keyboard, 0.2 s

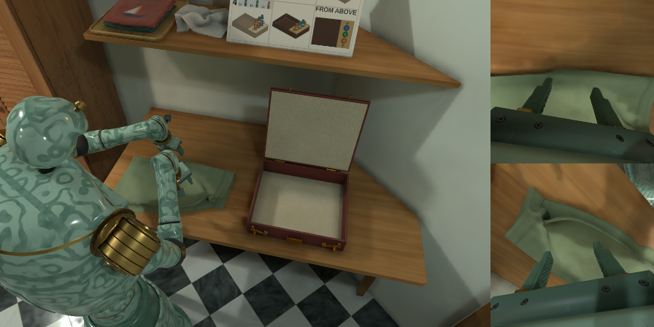R -228 1051 808, 13 96 26, -75 26 -61, 66. L -288 1057 1013, 15 93 35, 92 0 -40, 63. Base. Camera 1184, 1 75 66, 100 -1 0

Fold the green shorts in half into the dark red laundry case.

R> a6 f3 w1 k1 e3 j1 L> d2 f4 w1 k2
